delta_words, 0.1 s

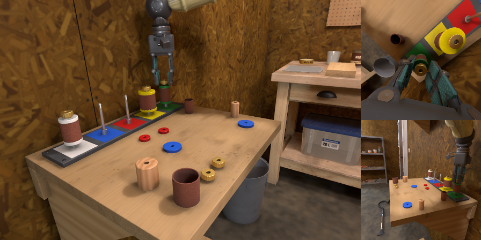R -66 169 820, 0 100 0, -100 0 7, 35. Base. Camera 1165, -2 37 93, 100 4 0

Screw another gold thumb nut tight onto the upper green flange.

R up 1 tipaway 0 close 19 B500500500
